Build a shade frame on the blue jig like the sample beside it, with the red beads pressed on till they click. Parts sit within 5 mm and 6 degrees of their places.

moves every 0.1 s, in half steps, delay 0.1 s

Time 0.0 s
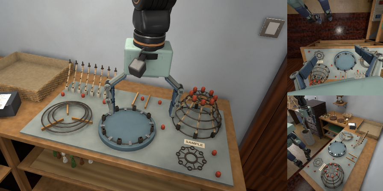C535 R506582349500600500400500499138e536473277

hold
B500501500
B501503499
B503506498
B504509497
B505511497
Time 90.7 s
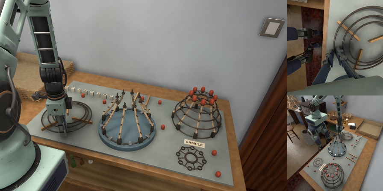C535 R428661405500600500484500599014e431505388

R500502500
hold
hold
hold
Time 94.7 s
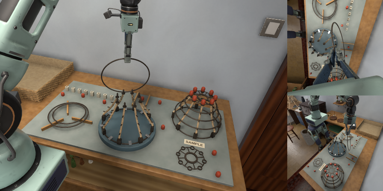C535 R491591448500600500484500599004e463493369

R508500453
R510502434
R512508422
R513514416
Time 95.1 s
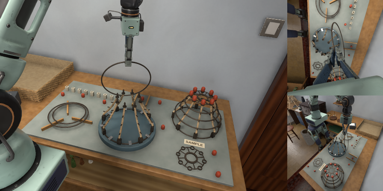C535 R493591436500600500484500599004e462486360

R513522416
R512530418
R512540422
R513546426
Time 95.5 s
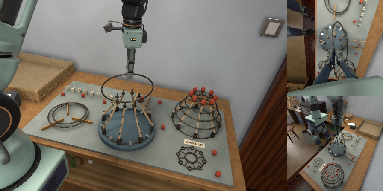C535 R495597418500600501484499599004e461481351

R512554432
R510562436e521504491
R507570445498500500500
R506576453
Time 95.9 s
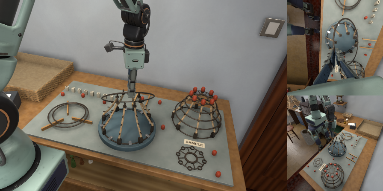C535 R498608405500600500484500599004e464481348

R505580461
R506582467
R505584473
R503584477
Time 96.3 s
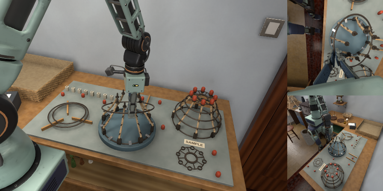C535 R499626396499600500484500599004e471486352

R502572488
R499558494
R500542500
R498530502
